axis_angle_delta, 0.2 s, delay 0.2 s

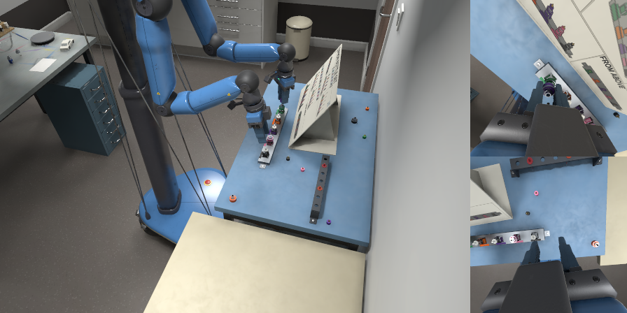R 398 -280 228, 24 -5 -97, -20 -98 0, 40. L 492 64 138, 0 1 -100, 40 -92 -1, 24. Base. Camera 370 -1219 1067, -6 70 -71, 100 4 -4

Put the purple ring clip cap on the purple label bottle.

right position: 0.0 0.0 0.0
left position: -2.6 -8.9 0.1; rotation: -0.02 0.00 1.00 13.0; gripper: 0.0
base: 0.0 0.0 0.0
